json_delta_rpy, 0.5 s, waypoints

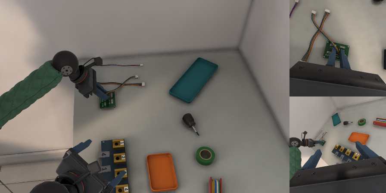R 598 -205 1008, 63 61 -48, 55 -78 -29, 110. L 668 177 835, 56 -9 -82, -17 -99 0, 14. Camera 566 -634 1715, 21 64 -74, 96 -30 1

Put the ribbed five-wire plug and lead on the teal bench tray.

{"right": {"position": {"x": -0.3, "y": -0.4, "z": 0.0}}, "left": {"position": {"x": 93.3, "y": 52.9, "z": 163.7}, "rotation": {"roll": -0.2, "pitch": -0.4, "yaw": -0.1}, "grip": 0.00}}
